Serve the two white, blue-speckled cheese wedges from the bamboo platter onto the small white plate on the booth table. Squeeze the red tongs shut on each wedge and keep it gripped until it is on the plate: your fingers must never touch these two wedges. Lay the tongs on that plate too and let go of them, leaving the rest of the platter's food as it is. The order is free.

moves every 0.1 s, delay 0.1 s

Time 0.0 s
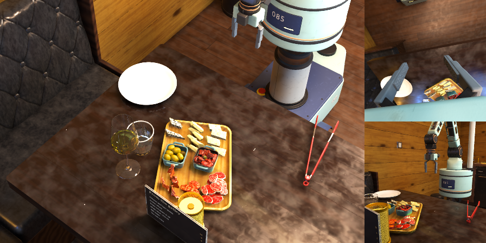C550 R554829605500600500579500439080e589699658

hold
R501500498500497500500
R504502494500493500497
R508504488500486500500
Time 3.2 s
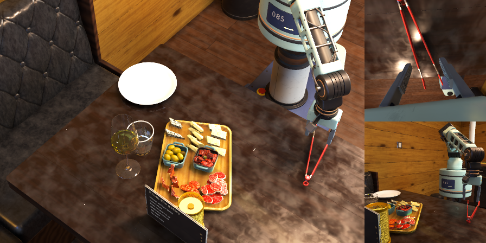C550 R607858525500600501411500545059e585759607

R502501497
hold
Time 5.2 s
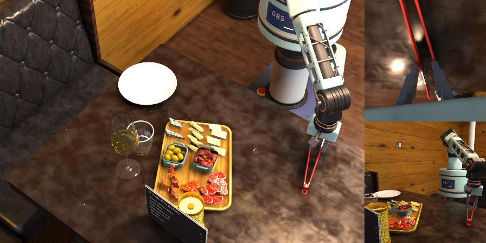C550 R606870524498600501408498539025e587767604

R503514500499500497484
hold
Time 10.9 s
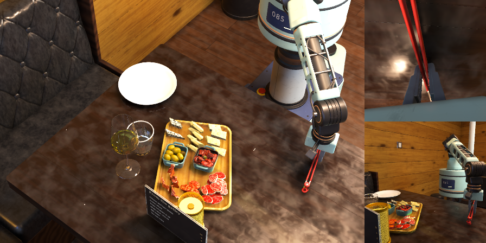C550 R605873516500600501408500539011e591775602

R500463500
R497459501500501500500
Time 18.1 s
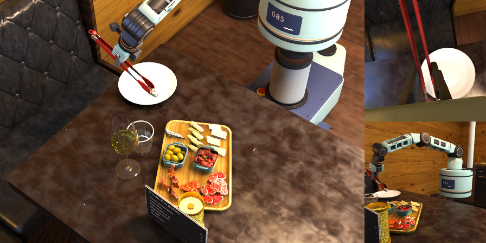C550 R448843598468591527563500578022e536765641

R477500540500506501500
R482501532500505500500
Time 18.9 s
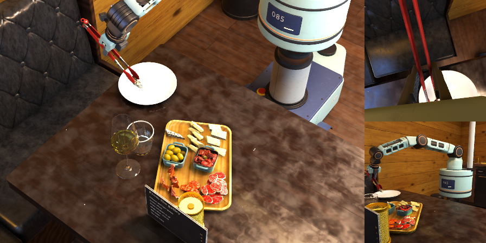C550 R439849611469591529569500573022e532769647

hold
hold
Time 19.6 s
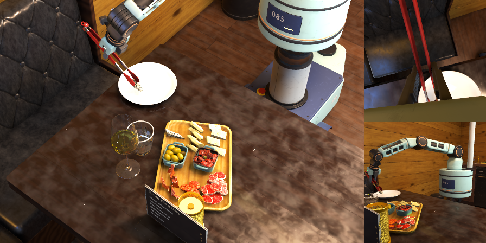C550 R439854611469591529569500573022e531773646

R500510500
R500505500
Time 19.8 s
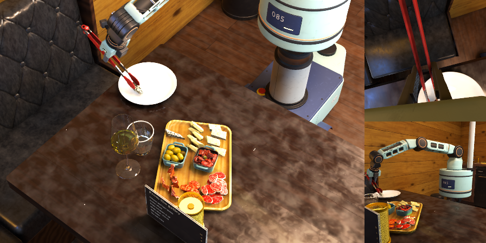C550 R439857611469591529569500573022e531774646

hold
hold
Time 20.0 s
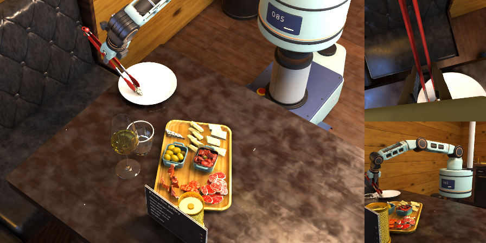C550 R439857611469591529569500573022e531775646

R500499500500500500510
R500499500500500500508
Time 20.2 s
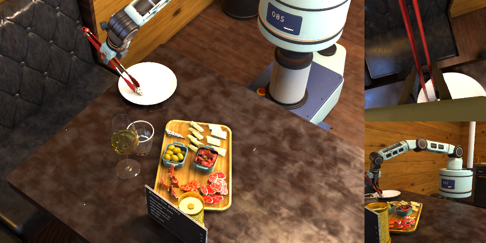C550 R439857611469591529569500573022e531775646

hold
hold
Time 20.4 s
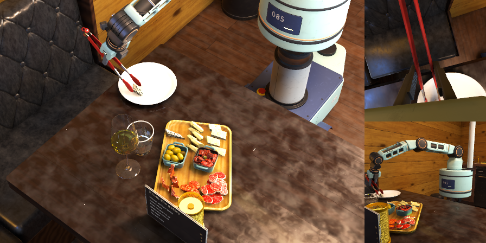C550 R439857611469591529569500573033e531775646

hold
hold
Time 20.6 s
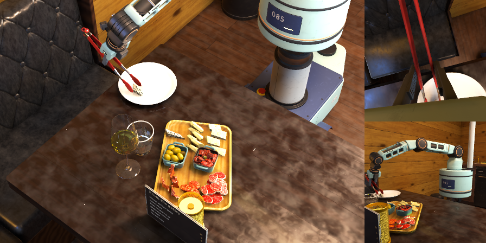C550 R439857611469591529569500573031e531775646

R500498500
R500493500
R500485500
R501475499e500484506
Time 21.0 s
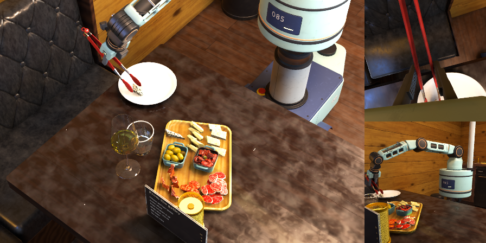C550 R439856611469591529569500573031e531774646

R503469498e502479504
R506471492500499501500e504478501
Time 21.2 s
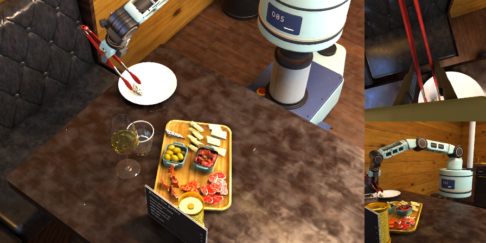C550 R439850611469591529569500573031e531771647

R510476484499497501500
R517485472498495502500
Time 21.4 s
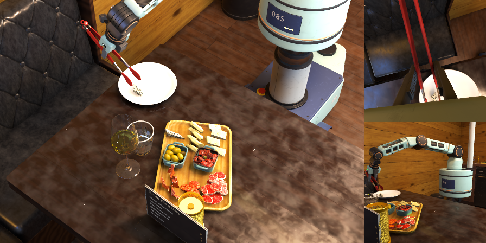C550 R440847609469591529568501573031e532767647

R522491463498493502500
R528495454498491503500
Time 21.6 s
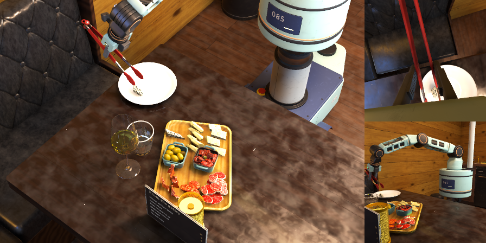C550 R444844603466590526565503576031e534763645

R531496447498490503500
R532495445497490504500
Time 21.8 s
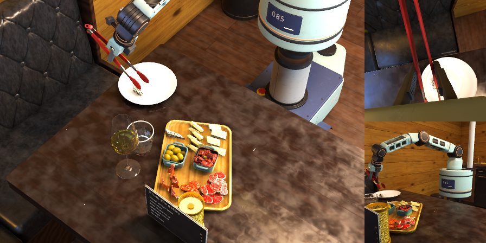C550 R450844594463590523560505580031e538760642

R533495444497490504500
R534496444496489504500
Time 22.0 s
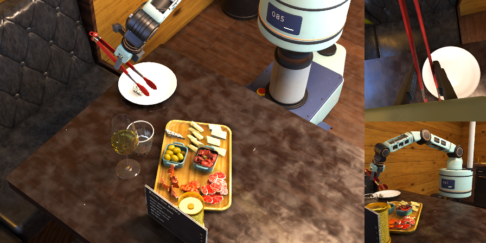C550 R454843586460590520556507582031e541758638

R534496444497489503500
R532496446497490503500
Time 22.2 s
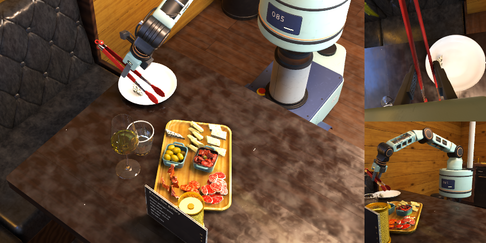C550 R460842577457589515550510586031e545757634

R530496449497491503500
R526496457497492503500
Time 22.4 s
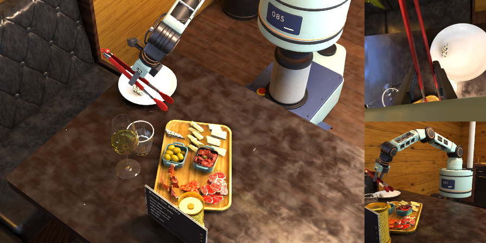C550 R466842567455588511545512588031e549757630

R522496465498493502500
R515497475499495502500
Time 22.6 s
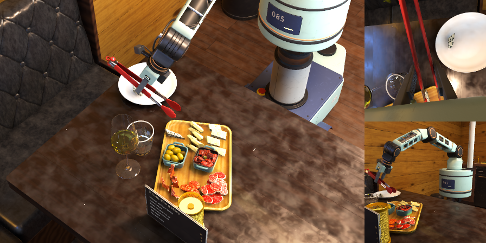C550 R471841560453588507540514590031e551757628

R510499484499497501500
R505499492
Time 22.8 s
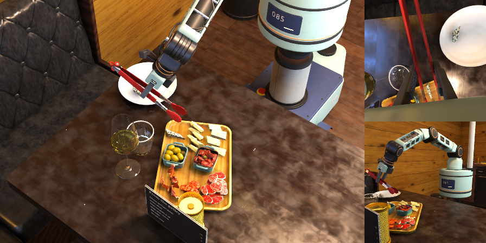C550 R474841555452587505537515592031e553758626

R502499497
hold
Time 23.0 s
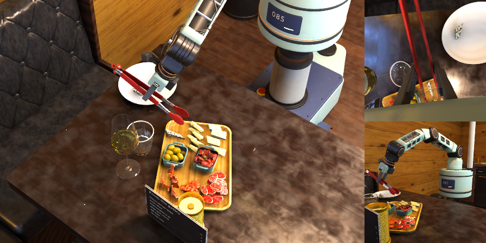C550 R474841554451587505537516592031e553758626

hold
hold
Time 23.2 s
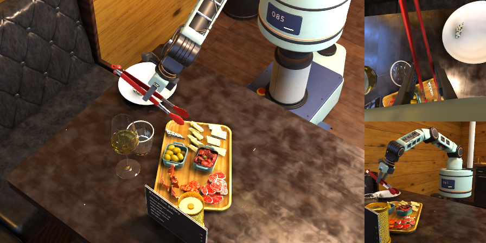C550 R474841554452587505537516592031e553758626

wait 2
R497502500
R493507499
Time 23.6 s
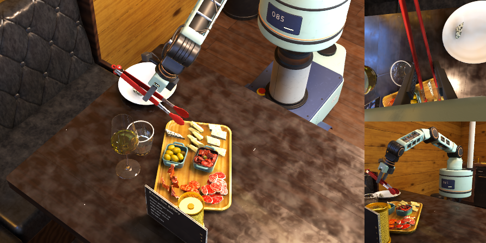C550 R474841554451587504537516592031e553759626

R486513498
R482518498
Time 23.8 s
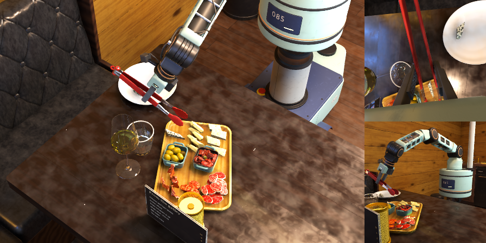C550 R471844553452587505537516592031e552762625

R483521499
R488522499500499500500
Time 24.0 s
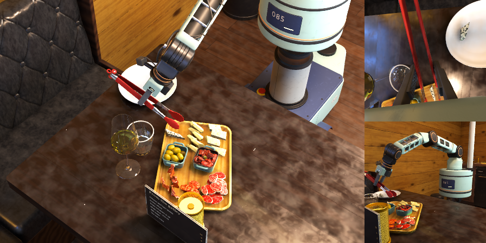C550 R468848553452587505537515592031e551769624

R493520499
R497517499
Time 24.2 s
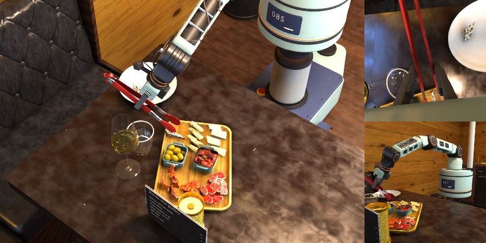C550 R467851553452587504536515592031e550774624

R499513500
R501508500500500501490
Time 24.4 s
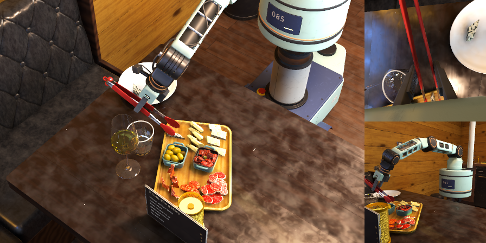C550 R467854553452587504536516592031e550776624

R501505500500500501490
R501503500500500500490
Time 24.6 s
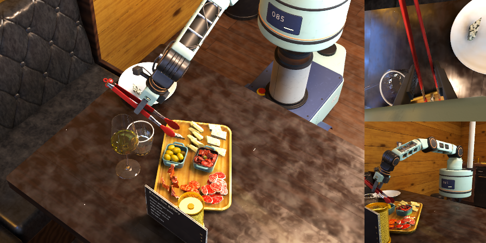C550 R467855553451587504536516592028e550777623

hold
hold
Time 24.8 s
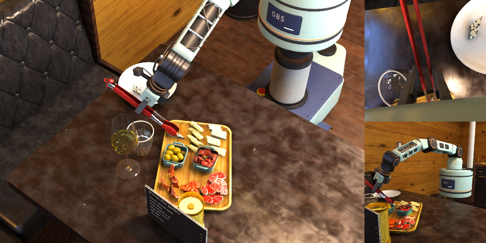C550 R467855553451587504536516592022e550777623

R500499501
R500499501500500500490
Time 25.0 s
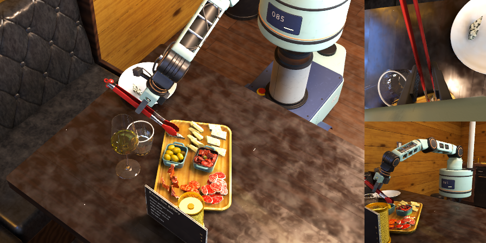C550 R467856553452587504536516592019e550777623

R500499501500500500490
hold
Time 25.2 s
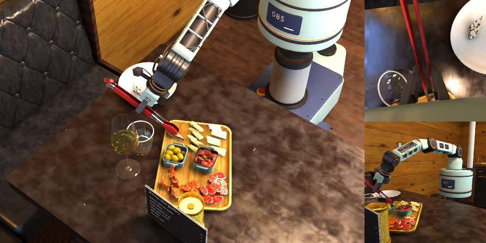C550 R467856553452587504536516592019e550777623

hold
hold
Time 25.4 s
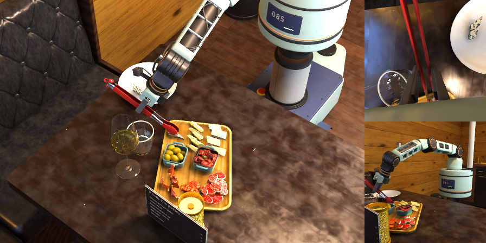C550 R467855553452587504536516592019e550777623

R500499500500500500505
hold
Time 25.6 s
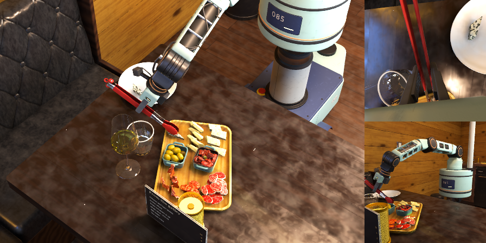C550 R467855553452587504536516592019e550777623

hold
hold
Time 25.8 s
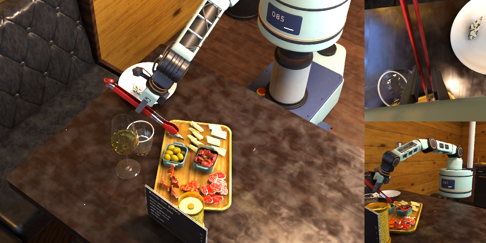C550 R467855553452587504536515592019e550777623

hold
R500493500
R500486500
R500475501
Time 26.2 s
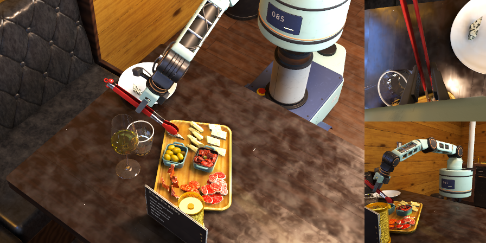C550 R467854553451587504536516592019e550776624

R500469503500501500500
R499469508500502500500
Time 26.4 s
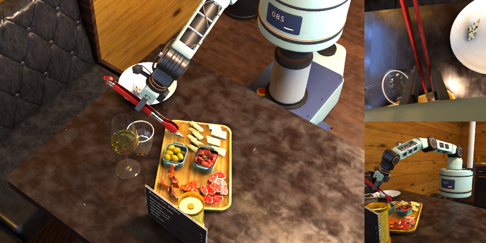C550 R467849553451587504536516592019e550773624

R497474515501503499500
R494483527502505499500
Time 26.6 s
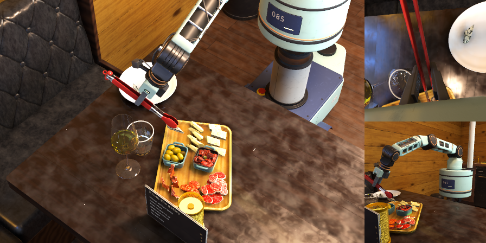C550 R466844555452587505538515591019e550768625

R491490538503507498500
R489496549503509498500
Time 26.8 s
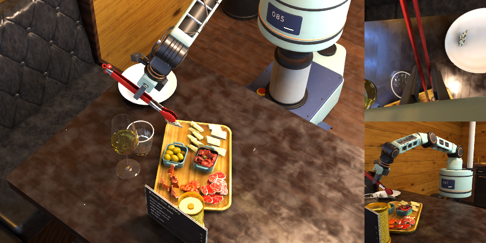C550 R465842559452588508540514590019e549764628

R487498557504510497500
R486499561504511497500e486477526
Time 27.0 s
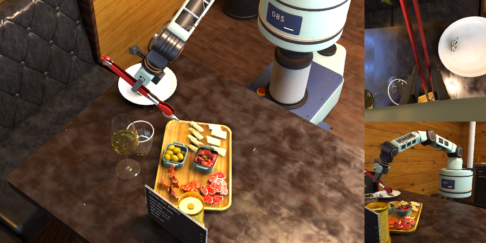C550 R462842570454588513547511588018e547759631

R485499563504512497500e485481526
R485500563504512497500e486484526
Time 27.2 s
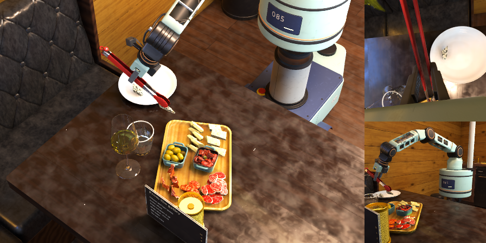C550 R460842578456588517551509585018e544755636

R486499561504512497500e488487523
R488500557504511497500e489490521
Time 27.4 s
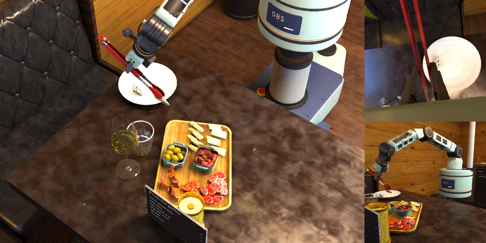C550 R457842592460589523559505581018e542753640

R489499550504510498500
R491500542503508498500
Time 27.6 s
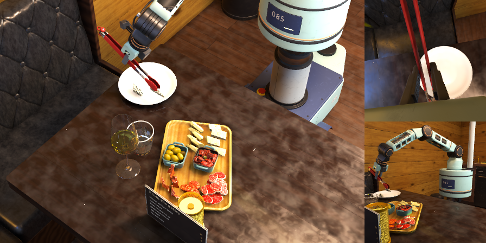C550 R455842599462589527563503578018e540751644

R494502532502506498500
R496507522501504499500
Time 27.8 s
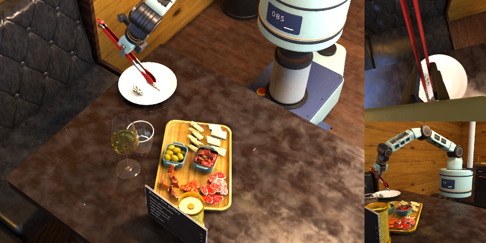C550 R453843608465589531567501574018e539750646

R498512513
R499515506501501500500
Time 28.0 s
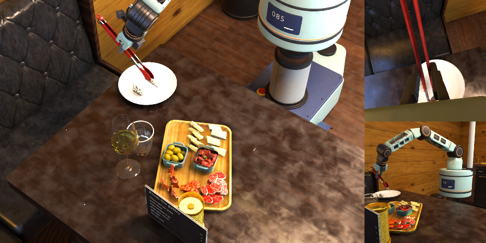C550 R452844610466589532568500573018e538751647

R499512503
R500507501
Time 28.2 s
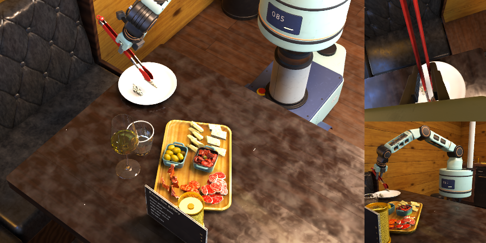C550 R452847611466588532569500573018e537753646

hold
hold
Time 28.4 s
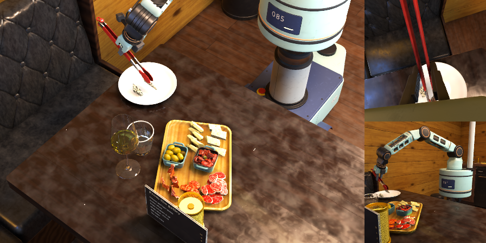C550 R452848611466588532569500573018e537753646

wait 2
R501505500
R502511499
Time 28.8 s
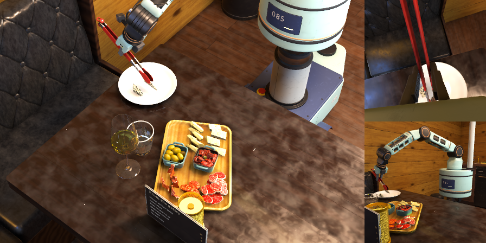C550 R452848611466588532569500573018e537753646

R502517499
R501518500
